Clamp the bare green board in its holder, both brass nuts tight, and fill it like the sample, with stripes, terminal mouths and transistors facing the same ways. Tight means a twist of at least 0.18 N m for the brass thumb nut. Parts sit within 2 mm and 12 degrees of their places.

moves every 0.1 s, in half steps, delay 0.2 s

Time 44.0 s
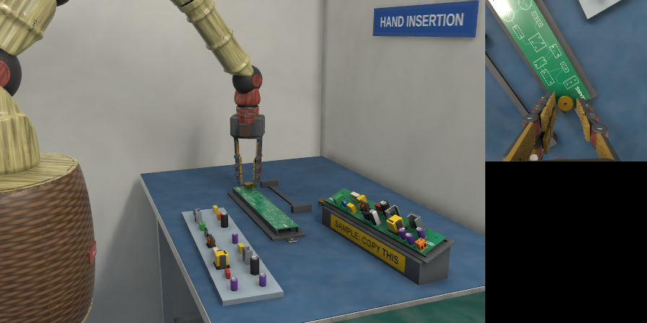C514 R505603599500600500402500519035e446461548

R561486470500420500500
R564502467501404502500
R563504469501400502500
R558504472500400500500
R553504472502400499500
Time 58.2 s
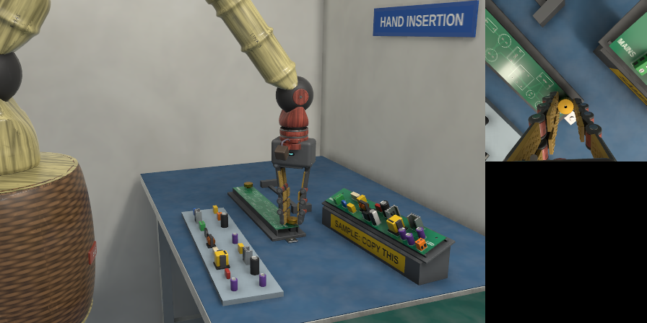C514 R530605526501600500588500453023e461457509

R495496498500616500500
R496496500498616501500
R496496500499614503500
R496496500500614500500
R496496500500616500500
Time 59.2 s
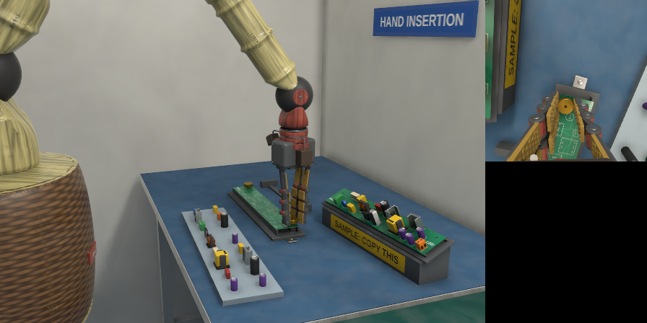C514 R530605526500600500412500453023e461458510

R498496501500616500500
R498496501500616500500
R498496501499616498500
R498496501499608498510
R498496501500566500500
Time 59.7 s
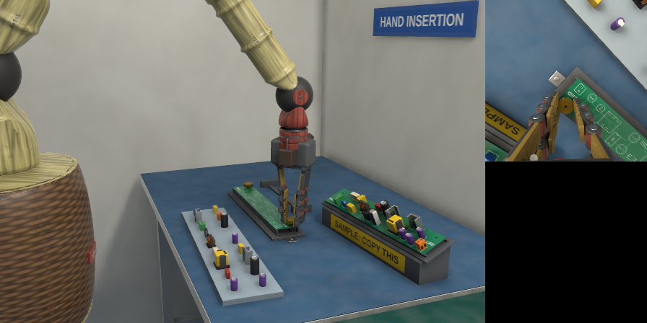C514 R529605526500600500417500556023e461458510

R499496498500524500500
hold
hold
hold
R499496498502492499500
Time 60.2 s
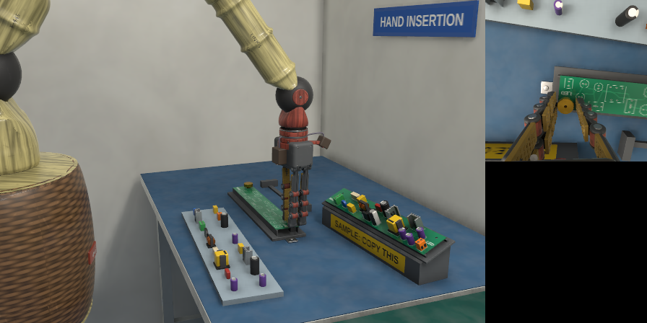C514 R529605526500600500456500590034e461458510

R497496499502452499500
R497496499500408500500
R497496499500388500500
R499496498500386500500
R498496496502386499500
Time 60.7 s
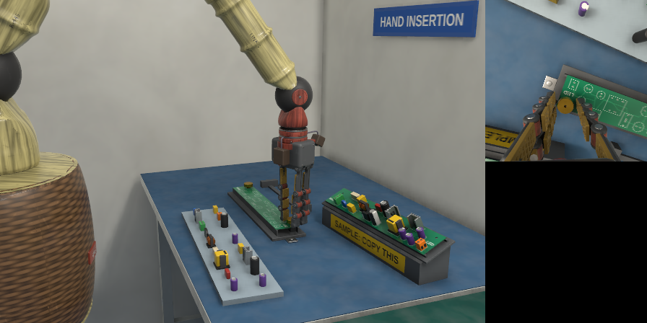C514 R529605526500600500427500569033e461458510

R499496498503384501500
R497498499501384502500
R497498499500386500500
R497496499502386499500
R498494496502384499500
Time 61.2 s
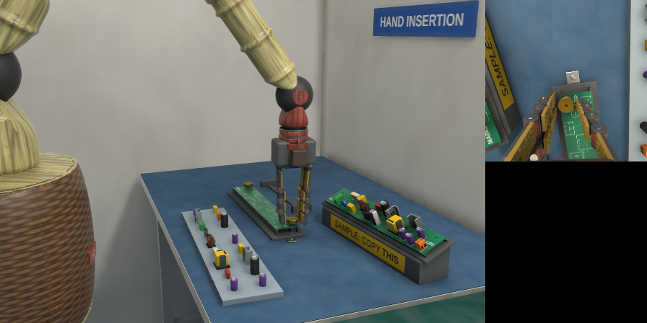C514 R530605526500600500405500468033e461458510

R498496496500384500500
R499498498500386500500
R499498498500386500500
R499496498500384500500
R497496499501384502500
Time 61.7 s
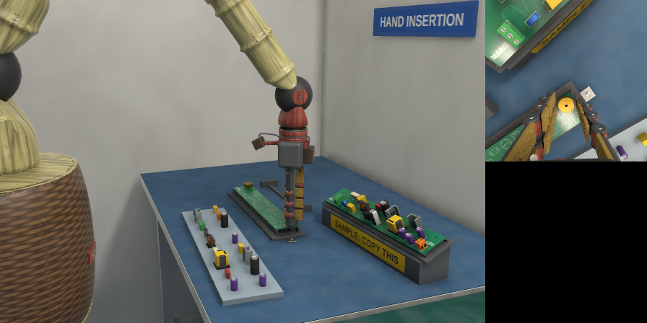C514 R529605526500600500483500401033e461458510

R497496499503386501500
R498496496502386499500
R498496496502386499500
R497496499500384500500
R497498499500384500500
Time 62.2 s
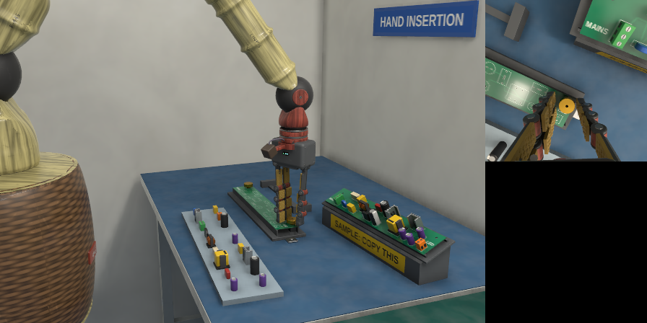C514 R530605526500600500579500439033e461458509

R499496498502386499500
R499496498502386499500
R499496498502384499500
R497498499500392500481
R497496499500434500500
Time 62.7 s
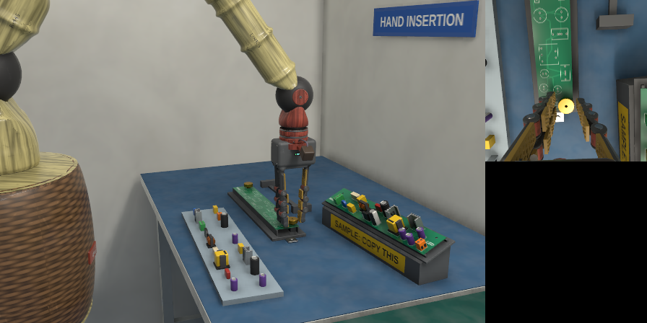C514 R530605526500600500591500541033e461458509

R497496499500476500500
hold
hold
hold
hold
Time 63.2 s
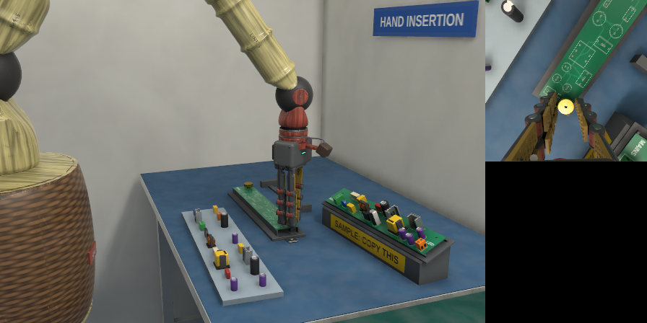C514 R529605527500600500558500581027e461458510

hold
hold
hold
R499496498500548500500
R499496498500596500500
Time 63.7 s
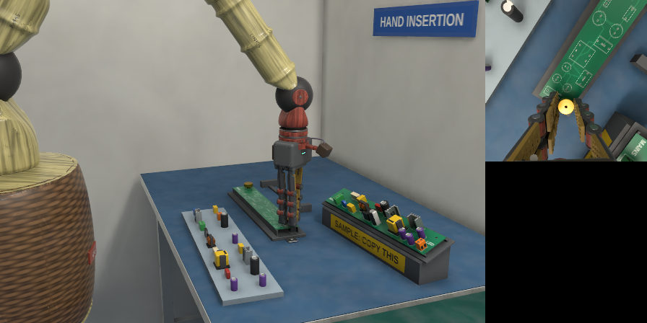C514 R529605526500600500559500581024e461458510

R497496499500614500500
R497496499499616498500
R497496499500616500500
R497496499500616500500
R497496499500616500500
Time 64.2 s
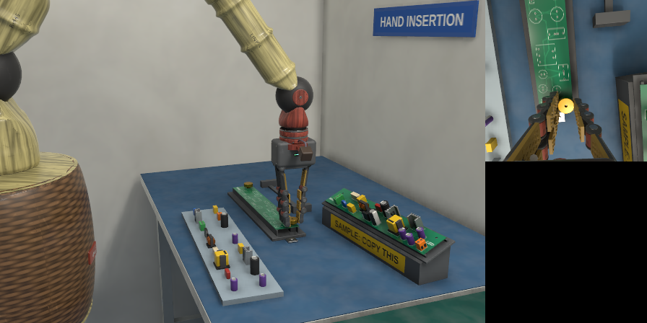C514 R530605526500600500599500516023e461458509

R497496499500614500500
R497496499500614500500
R497496499500616500500
R497496499500616500500
R497496499500614500500
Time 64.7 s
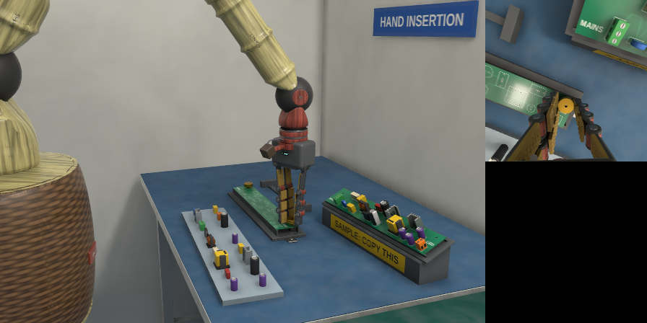C514 R530606526500600500561500421023e461458509

R497496499500614500500
R497496499498616501500
R497496499498616501500
R497496499500614500500
R497496499500614500500
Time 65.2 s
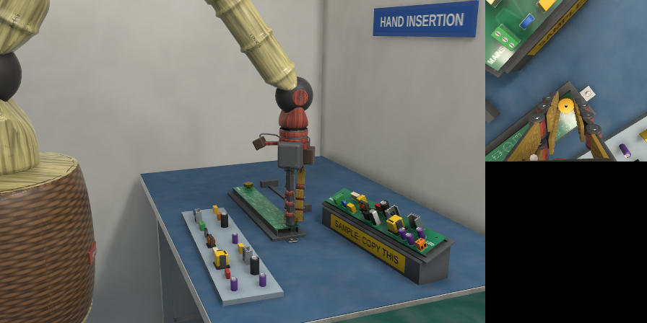C514 R530606526500600500458500409023e461458509

R497496499500616500500
R497496499498616501500
R497496499498616501500
R497494499500616500500
R497494499500614500500
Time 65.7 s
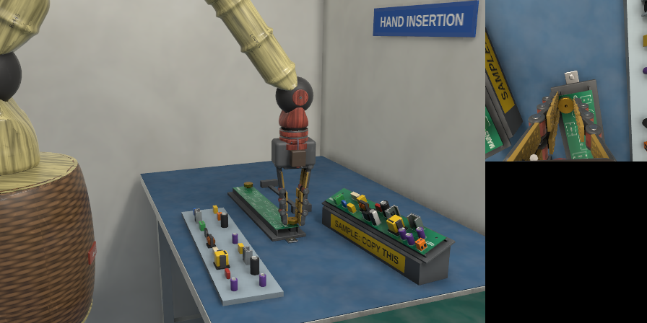C514 R530606526500600500400500494023e461458509

R497494499500614500500
R497494499500608500510
R496494500498568501500
R496494500498524501500
hold
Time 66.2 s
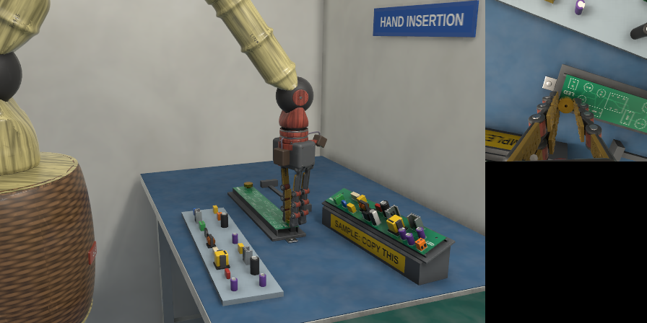C514 R530606526500600501446500584023e461458509

hold
hold
R500498496502492499500
R501498497502452499500
R499496498500408500500
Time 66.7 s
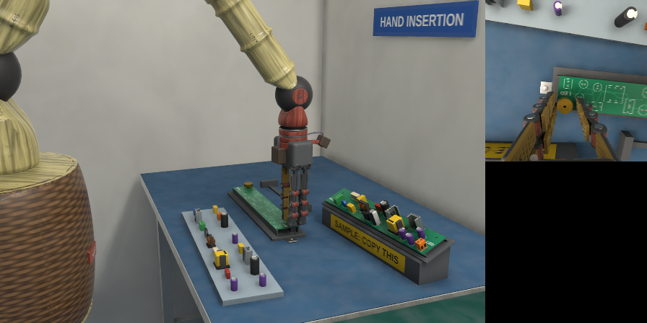C514 R529605527500600500455500589033e461458510

R497496499500388500500
R497496499502386499500
R497496499502386499500
R498496496500384500500
R498498496500384500500
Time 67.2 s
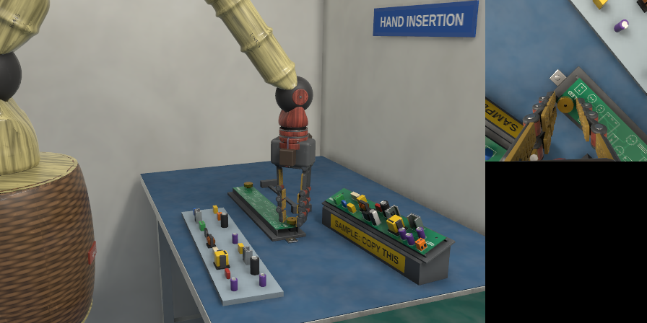C514 R530605527500600500405500532033e461458510

R499498498501386502500
R497496499501386502500
R497496499502386499500
R497496499502384499500
R498496496500384500500
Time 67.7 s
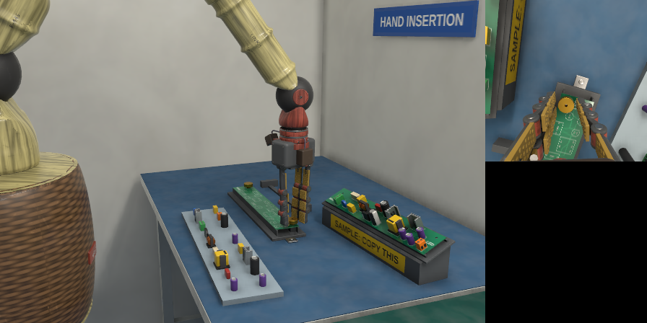C514 R530605526500600500427500431033e461458510

R499496498500386500500
R499498498501386502500
R497498499501384502500
R498496496502384499500
R499494498502386499500
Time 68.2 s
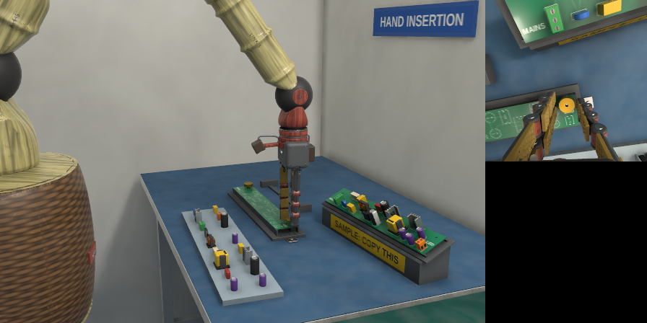C514 R530605527500600500526500404033e461458510

R497496499502386499500
R497498499500386500500
R498498496500384500500
R499496498502384499500
R497496499502386499500
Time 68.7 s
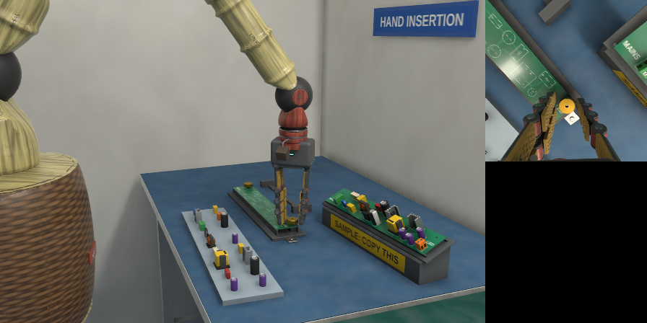C514 R529605526500600500597500478033e461458510

R497496499500386500500
R497496499500392500481
R499496498500432500500
hold
hold
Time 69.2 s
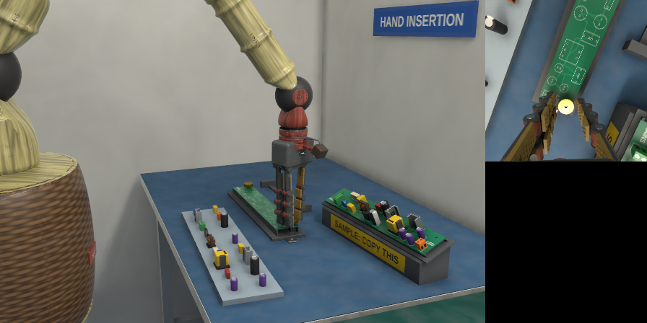C514 R529605527500600500567500574033e461458510

hold
hold
hold
hold
hold
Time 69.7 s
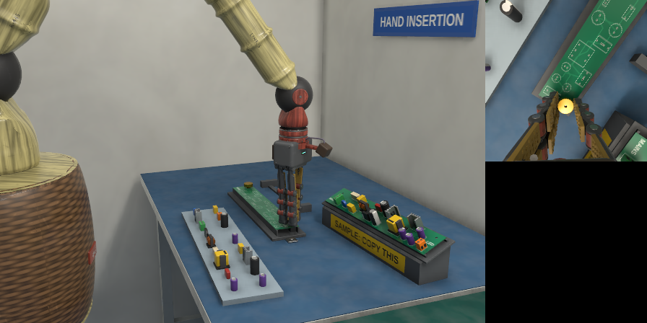C514 R530605527500600500559500581024e461458510

hold
R497496497500544500500
R497496497500590500500
R497496497500608500500
R497496497500610500500
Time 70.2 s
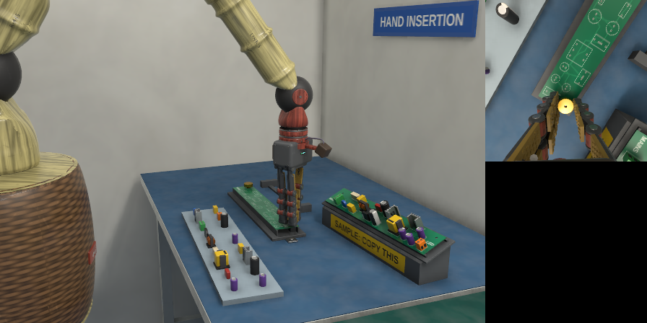C514 R530605527500600500569500573023e461458510

R497496497500612500500
R497496497500612500500
R495496498500610500500
R495496498498610501500
R495496498498610501500
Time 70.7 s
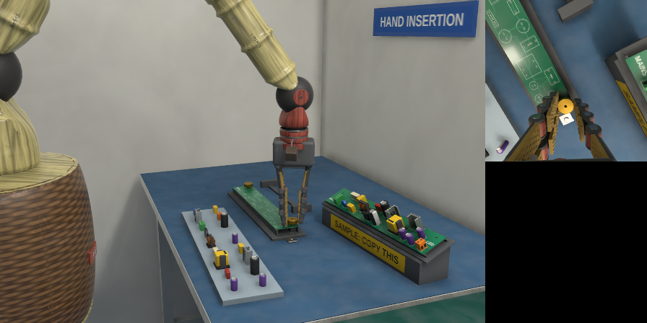C514 R530605526500600500598500478023e461458509

R495496498500610500500
R496496500500610500500
R496496500500610500500
R496496500500610500500
R496496500500610500500
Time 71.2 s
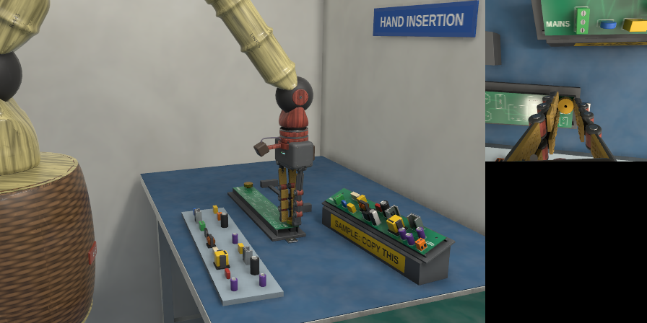C514 R530605526501600500532500405023e461458509

R496496500500610500500
R496496502500610500500
R496496502500612500500
R498496501500612500500
R497496499500610500500
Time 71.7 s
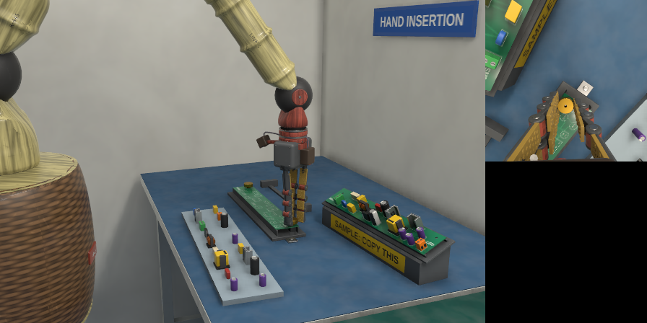C514 R530605526501600500435500424024e461458509

R498496496500610500500
R497496497500612500500
R497496497500608500500
R497496497500584500500
R497496499500556500500
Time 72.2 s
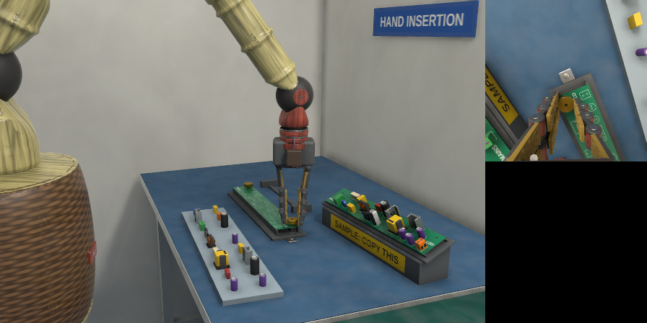C514 R530605527500600500401500516024e461458510

R497496499500532500500
R497496499500518500500
R497496497500510500500
hold
R497496497500502500500
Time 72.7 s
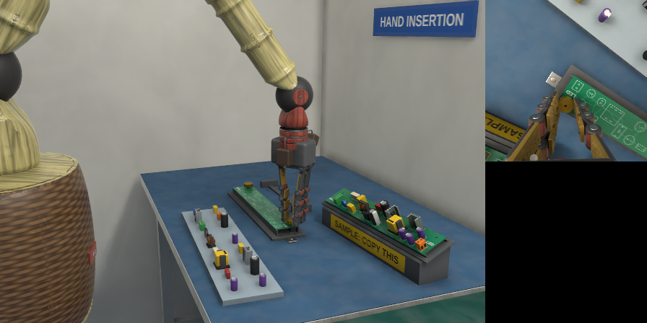C514 R530605526500600500420500561023e461458509

hold
hold
R497496497500510500500
R497496497500518500500
R497496497500518500500
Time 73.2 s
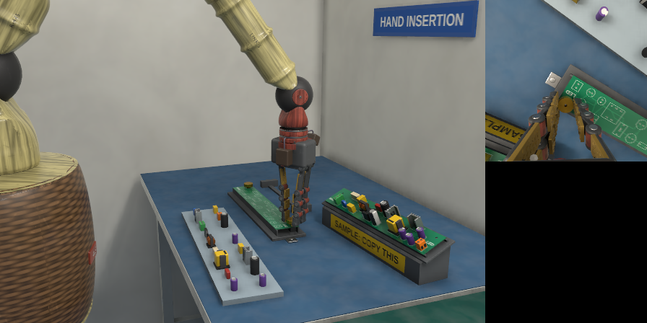C514 R530605526500600500422500563023e461458509

R497496497500514500500
R497496497500510500500
hold
hold
R495496498498510501500
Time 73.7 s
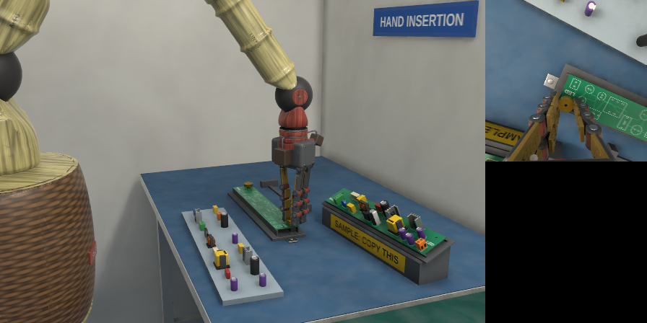C514 R530605526501600500431500572023e461458509

R495496498498520501500
R495496498501520502500
R495496498501514502500
R495498498500510500500
R495498498500508500500
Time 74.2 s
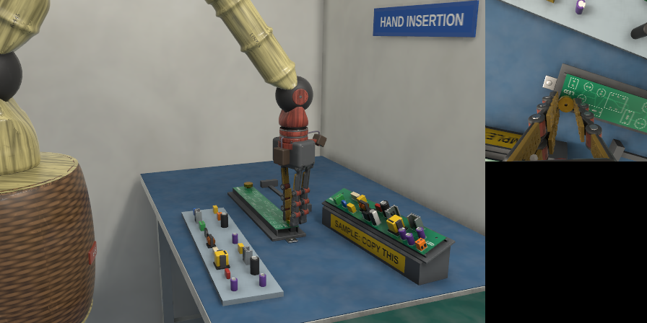C514 R530605526501600500439500579024e461458509

hold
hold
R495498498501502502510
hold
hold
hold
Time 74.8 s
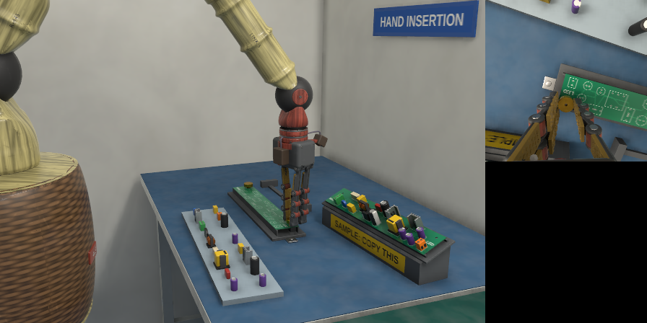C514 R530605526501600500441500581024e461458509

hold
hold
R499490498
R499480498
R495464498
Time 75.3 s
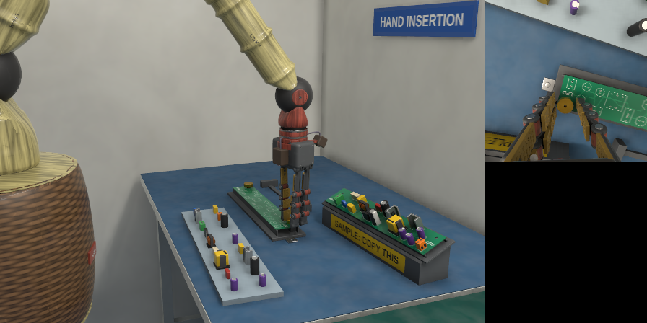C514 R529605526500600500442500581034e461458509

R488446499
R478444499500480500500
R462462499500446500500
R453482499500418500490
R456490500501406502500
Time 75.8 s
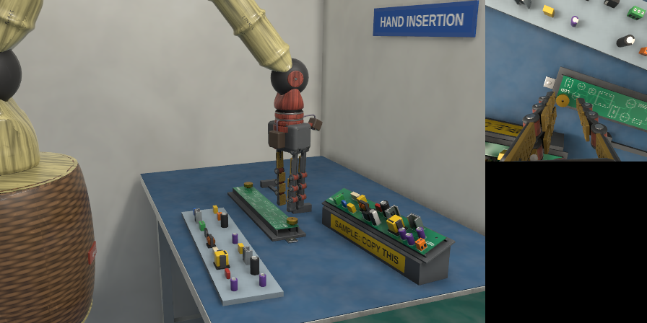C514 R526595527501600500433500574034e456451509

R459496501501404502500
R461498500501402502500
R460498498500402500500
R462496499500402500500
R460500498501402502500
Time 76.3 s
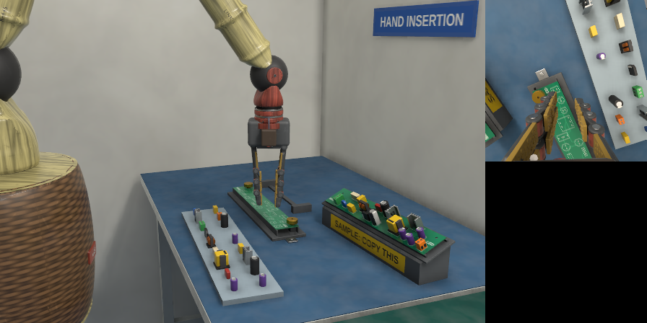C514 R515594527500600500400500495025e449445509

R464498499501402502500
R464498499501402502500
R465498500500402500500
R465500500500402500500
R464498499501402502500
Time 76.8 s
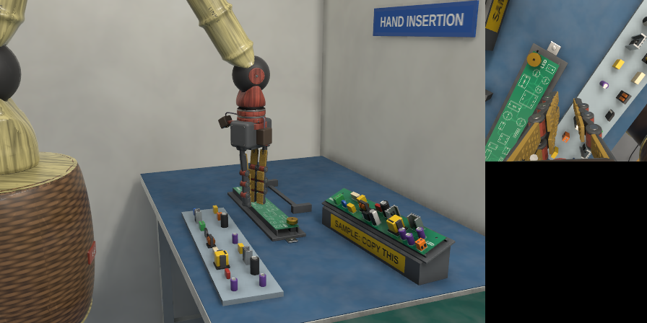C514 R505594527500600500444500417024e444442509

R464498499501402502500
R464498499501402502500
R465498500503402501500
R462498499503402501500
R462498498500402500500
